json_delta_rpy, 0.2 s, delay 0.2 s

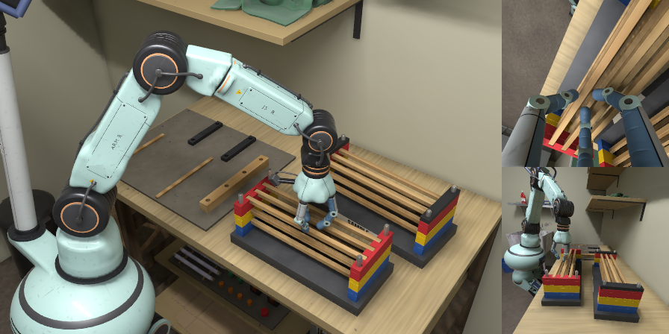R 319 -357 156, -6 0 -100, 100 4 -6, 26, tips 0 -20 147, 18 10 147, -18 10 147. Base. Camera -426 -884 1033, 57 55 -61, 67 -74 -4

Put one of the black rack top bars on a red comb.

{"arm": {"position": {"x": -0.3, "y": 0.1, "z": 5.3}}}
